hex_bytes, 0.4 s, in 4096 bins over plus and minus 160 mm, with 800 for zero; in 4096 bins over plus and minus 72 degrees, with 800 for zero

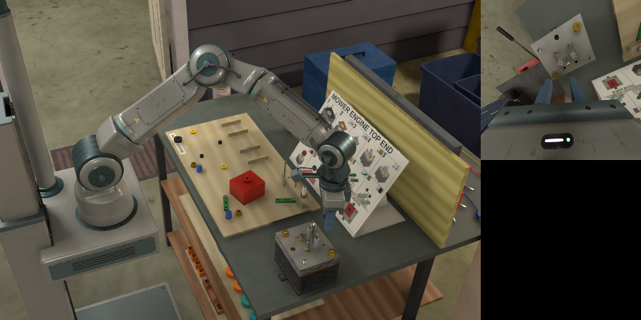R 221 1010 1024, 0 100 -1, 0 1 100, 34. Base. Camera 1926, 0 62 78, 100 0 0

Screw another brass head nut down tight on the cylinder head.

AC3BAD6737FD801575AFE800800800
